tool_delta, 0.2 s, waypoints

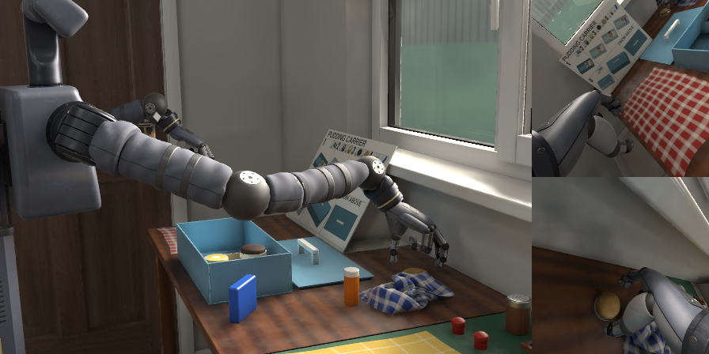R 317 459 1373, -1 100 0, 98 1 -21, 80, tips 15 -1 125, 24 94 126, 6 94 126, -10 40 66, -21 39 59. L -221 340 1876, 0 100 0, -100 0 5, 53, tips 15 -13 124, 24 -80 125, 6 -81 126, -10 -40 66, -21 -39 60. Base. Camera 508, -1 19 98, 100 3 0

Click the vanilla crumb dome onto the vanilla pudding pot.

R500499499500500500499t500500500i500500500m500500500r500500499l500500500 L500500500500500500501t500500500i500500500m500500500r500500500l500500500
